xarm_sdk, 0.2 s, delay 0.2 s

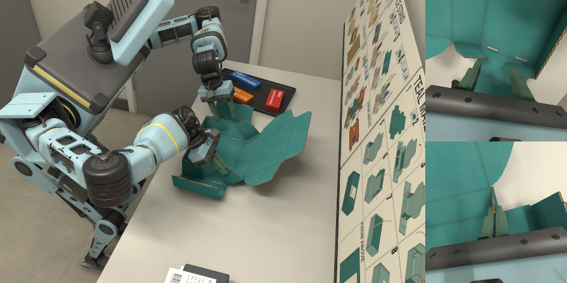R 569 -119 73, 67 -3 -74, -5 -100 -1, 2. L 512 122 92, 37 -1 -93, -93 4 -37, 55. Base. Camera 702 -868 893, -17 71 -68, 96 26 4
right.set_servo_cartesian([569.1, -118.7, 73.3, -179.2, -42.2, -3.5])
right.set_gripper_position(15)
left.set_servo_cartesian([511.8, 121.9, 91.7, -158.0, 0.2, -92.1])
left.set_gripper_position(427)
base.move(0.0, 0.0, 0.0)

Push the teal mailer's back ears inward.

right.set_servo_cartesian([546.9, -115.5, 53.6, -179.4, -37.7, -2.3])
right.set_gripper_position(23)
left.set_servo_cartesian([512.1, 122.2, 85.9, -157.9, 0.1, -92.0])
left.set_gripper_position(431)
base.move(0.0, 0.1, 0.0)
